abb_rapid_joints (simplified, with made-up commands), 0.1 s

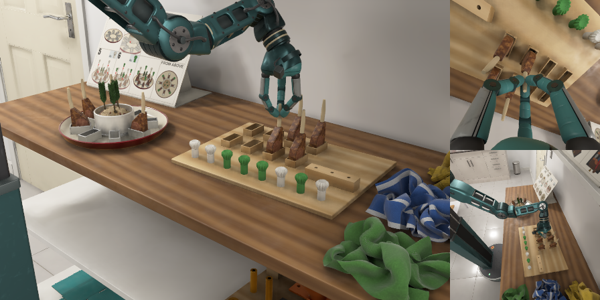R joints 5 41 62 -40 -94 -104, 596 -118 984, 1 0 -100, -5 100 0, 4, tips 0 -10 152, 8 5 152, -9 5 152. Torso joints 793. Base. Camera -402 -833 1415, 68 61 -40, 66 -75 -1
MoveAbsJ [5.3,40.9,61.8,-39.5,-94.4,-104.0], v10, fine, tool0;
g_MoveTo 3.5;
Set_thumb [0.0,-10.3,151.8];
Set_index [8.3,4.8,152.3];
Set_middle [-8.9,5.2,152.3];
Set_torso [792.5];
Set_base [0.0,0.0,0.0];

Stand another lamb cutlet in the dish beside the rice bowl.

MoveAbsJ [5.3,41.0,62.8,-39.6,-95.3,-104.7], v40, fine, tool0;
g_MoveTo 1.1;
Set_thumb [0.0,4.0,144.0];
Set_index [-9.4,-6.0,139.7];
Set_middle [9.8,-5.7,139.4];
Set_base [0.1,0.0,0.0];
